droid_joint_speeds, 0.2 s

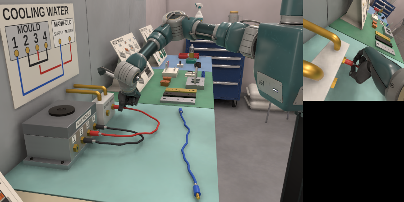R joints 102 50 -125 101 -111 95 -12, 520 -340 32, 23 -8 -97, -35 -94 -1, 0, tips 17 36 106, 19 55 108, 7 45 63, -10 43 56, -22 42 51. Torso joints 627. Base. Camera 533 714 456, -12 -93 -34, -99 12 0

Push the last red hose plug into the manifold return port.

[-0.02, -0.04, 0.01, -0.08, 0.01, -0.02, -0.03, 1.00, -0.003, -0.025, 0.013, -0.004, 0.028, 0.015, 0.000, -0.003, 0.012, 0.001, -0.002, 0.012, 0.000, 0.000, 0.000, 0.000, 0.000, 0.000, -0.01]
